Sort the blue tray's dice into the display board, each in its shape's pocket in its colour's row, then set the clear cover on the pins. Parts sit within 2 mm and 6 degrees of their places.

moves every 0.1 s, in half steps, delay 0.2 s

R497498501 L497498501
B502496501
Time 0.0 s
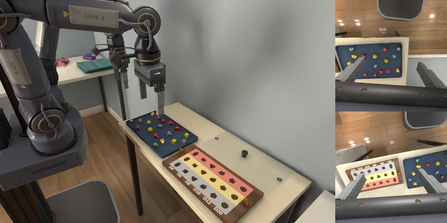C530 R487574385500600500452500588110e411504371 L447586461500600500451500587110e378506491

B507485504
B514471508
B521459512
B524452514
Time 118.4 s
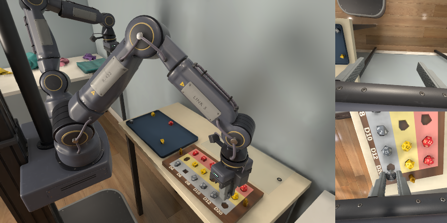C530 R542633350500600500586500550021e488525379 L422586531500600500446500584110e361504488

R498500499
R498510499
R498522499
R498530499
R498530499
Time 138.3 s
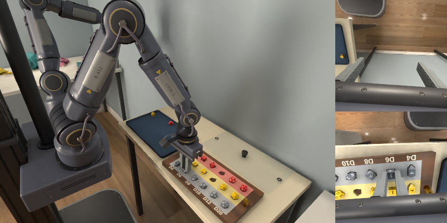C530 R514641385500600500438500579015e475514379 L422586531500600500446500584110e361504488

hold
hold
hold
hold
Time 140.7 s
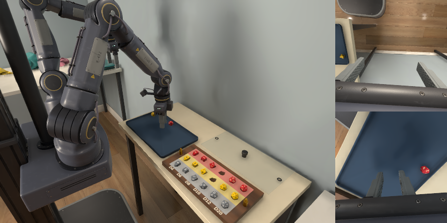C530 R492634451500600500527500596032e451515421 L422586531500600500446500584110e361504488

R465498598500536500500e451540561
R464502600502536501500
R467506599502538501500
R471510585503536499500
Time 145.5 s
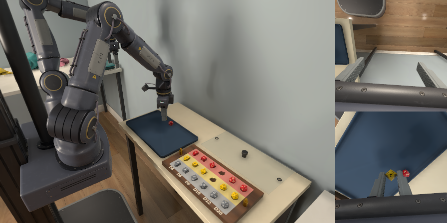C530 R495632458500600500509500600024e450518425 L421586531500600500446500584110e361504488

R531500435500464500500
R532500433500464500500
R532498433500464500500
R532498433500464500500
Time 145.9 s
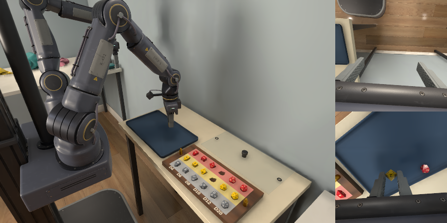C530 R502632444500600500480500598024e459515415 L421586531500600500446500584110e361504488

R532498433500464500500
R532500433498464499500
R532500433498462499500
R532498433500462500500
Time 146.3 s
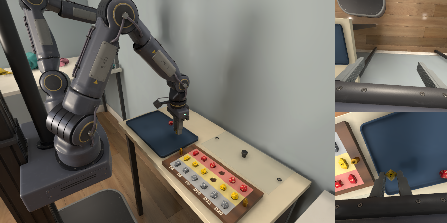C530 R510632429500600500455500589024e466513404 L422586531500600500446500584110e361504488

R532498433500464500500
R532498433500464500500
R531498435500464500500
R531500435500464500500
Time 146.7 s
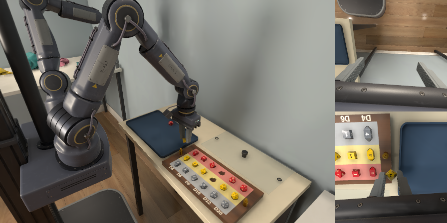C530 R517632415500600500431500573024e471513394 L422586531500600500446500584110e361504488

R531500435500464500500e515506465
R534498434501464498500
R532498433501464498500
R531500435500464500500
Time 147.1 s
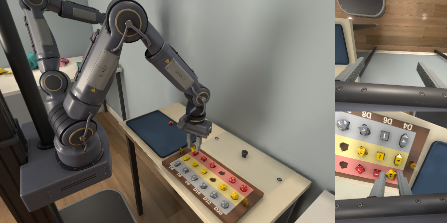C530 R524632401500600500414500551024e475514385 L422586531500600500446500584110e361504488

R531500435498464499500
R531502435498464499500
R530502437500464500500
R526508446500466500500
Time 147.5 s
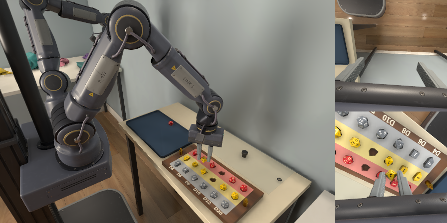C530 R532632387500600500403500525024e479516376 L422586531500600500446500584110e361504488

R519514458501470498500
R512514473501476498500
R507512484500484500500
hold
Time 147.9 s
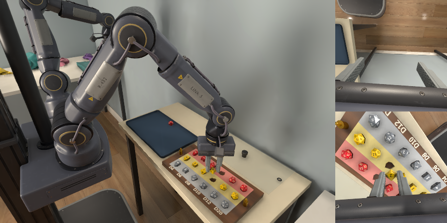C530 R537634376500600500400500501024e482519370 L422586531500600500446500584110e361504488

R498502499
hold
hold
R498498499
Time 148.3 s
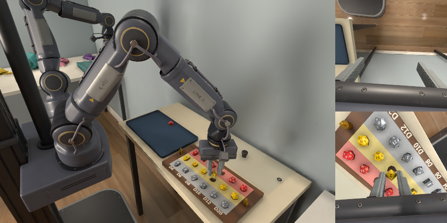C530 R538636375500600500400500497024e484521368 L422586531500600500446500584110e361504488

hold
R497498501
hold
R497498501
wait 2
R498510499500498500500
R498522499500496500500
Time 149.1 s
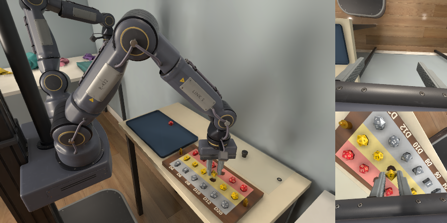C530 R538636375500600500400500497024e484521369 L422586531500600500446500584110e361504488

R497528501
R497528501
R498520499
R498508499500500500510
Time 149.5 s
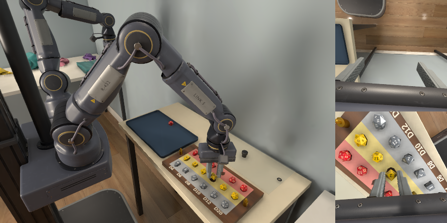C530 R538639375500600500400500495024e486523369 L422586531500600500446500584110e361504488

R500500500500500500508
hold
hold
R498496499
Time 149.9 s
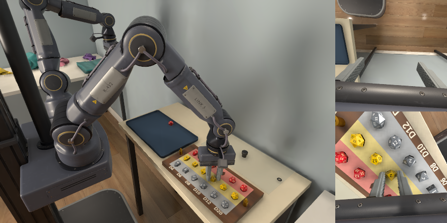C530 R538643375500600500400500495032e487524369 L422586531500600500446500584110e361504488

R498484499
R497470501
R496458505501494498500
R492456512501488498492
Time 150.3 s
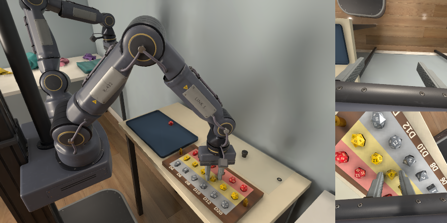C530 R538642375500600500400500495032e487524369 L422586531500600500446500584110e361504488

R485472535500478500500
R477490557500472500500
R469498580500468500500
R462498595500466500500
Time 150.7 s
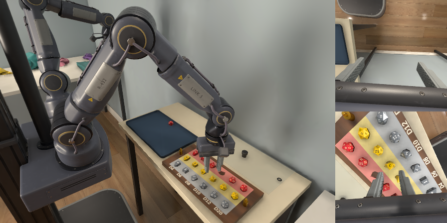C530 R536634379500600500401500486025e482519369 L422586531500600500446500584110e361504488

R458498599500466500500e496492544
R458498599500468500500e496494549
R460500598500468500500e498500543
R460500598500468500500
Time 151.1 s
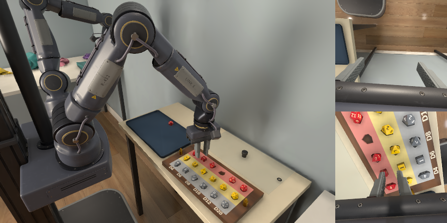C530 R530634396500600500407500464024e480517376 L422586531500600500446500584110e361504488

R459498602500466500500
R460498598500468500500
R460498598500468500500
R458500599502468501500
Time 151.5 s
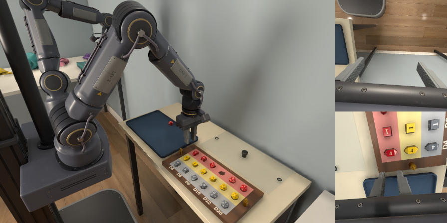C530 R520634420500600500420500440024e480517385 L422586531500600500446500584110e361504488

R460500598502468501500
R459498602500466500500
R460500600500466500500
R460504598502468501500
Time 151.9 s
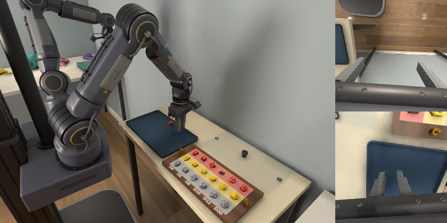C530 R512634439500600500434500424024e480520396 L422586531500600500446500584110e361504488

R467510584503470499500
R475514561501474498500
R482516540500478500500
R491514520500486500500
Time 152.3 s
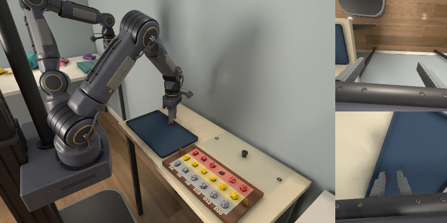C530 R504635461500600500455500411024e480524409 L422586531500600500446500584110e361504488

R497508507
hold
R499498497
hold
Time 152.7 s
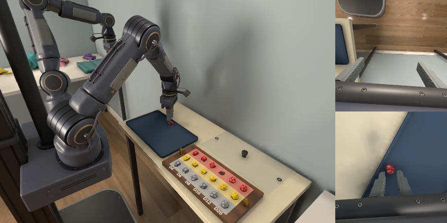C530 R501638469500600499468499405024e480528414 L422586531500600500446500584110e361504488

hold
hold
hold
R502498496
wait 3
